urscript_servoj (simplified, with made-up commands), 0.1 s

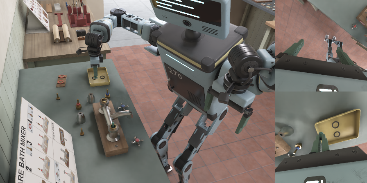R joints 121 89 -100 126 -92 87 -115, 358 -427 85, 0 1 -100, -48 -88 -1, 7. L joints 25 122 28 118 131 -95 39, 338 351 342, 0 0 -100, 0 -100 0, 110. Torso joints 420. Base. Camera 900 587 850, -51 -60 -62, -79 62 5
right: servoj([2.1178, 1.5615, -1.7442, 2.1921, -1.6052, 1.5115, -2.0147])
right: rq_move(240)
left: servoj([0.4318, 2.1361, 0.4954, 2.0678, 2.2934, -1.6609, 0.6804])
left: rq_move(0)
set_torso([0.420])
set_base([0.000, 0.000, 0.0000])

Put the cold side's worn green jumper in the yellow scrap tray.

right: servoj([2.0980, 1.6075, -1.7453, 2.1766, -1.6221, 1.4984, -2.0742])
right: rq_move(246)
left: servoj([0.4309, 2.1369, 0.4952, 2.0675, 2.2928, -1.6609, 0.6800])
